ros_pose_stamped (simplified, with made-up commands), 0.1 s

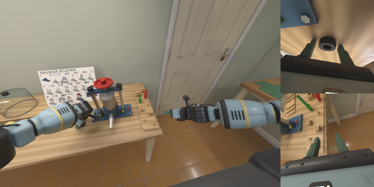R 525 -283 873, 67 28 -69, 14 -96 -26, 44. L 628 315 778, 21 46 -86, -91 41 0, 64. Base. Head -12 40. Camera 176 -18 1365, 75 -16 -64, -21 -98 0
right_pose: {position: {x: 0.5248, y: -0.2831, z: 0.8729}, orientation: {x: -0.918, y: -0.016, z: -0.367, w: 0.148}}
right_gripper: {position: 0.0441}
left_pose: {position: {x: 0.6283, y: 0.3150, z: 0.7780}, orientation: {x: -0.525, y: 0.811, z: 0.142, w: 0.218}}
left_gripper: {position: 0.0644}
base: {forward: 0.0000, left: 0.0000, turn_left: 0.000}
head: {pan: -0.208, tilt: 0.697}

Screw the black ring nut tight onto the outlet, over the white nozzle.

right_pose: {position: {x: 0.5247, y: -0.2831, z: 0.8728}, orientation: {x: -0.918, y: -0.016, z: -0.367, w: 0.148}}
left_pose: {position: {x: 0.6283, y: 0.3152, z: 0.7783}, orientation: {x: -0.525, y: 0.810, z: 0.142, w: 0.218}}
left_gripper: {position: 0.0411}
base: {forward: 0.0002, left: 0.0000, turn_left: 0.000}
head: {pan: -0.210, tilt: 0.696}
